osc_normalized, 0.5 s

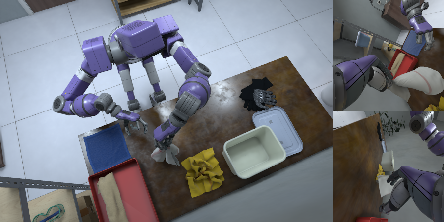R 500 -118 147, 75 -1 -67, 19 96 20, 68, tips 15 6 124, 24 88 126, 6 88 125, -10 40 66. L 649 -11 339, 50 0 -86, 10 99 6, 0, tips 16 -43 122, 23 -57 125, 6 -55 124, -10 -43 56. Base. Camera 817 -68 1200, -33 11 -94, 33 95 0

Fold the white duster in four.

[0.033, 0.159, -0.058, -0.078, -0.095, 0.074, -0.46, 0.000, -0.006, 0.000, 0.000, 0.000, 0.000, 0.000, 0.007, 0.000, 0.000, 0.000, 0.000, 0.044, -0.013, -0.009, 0.077, 0.009, -0.133, 1.00, 0.000, 0.000, 0.000, 0.000, 0.000, 0.000, 0.000, 0.000, 0.000, 0.000, 0.000, 0.000, 0.000, 0.000, 0.000]
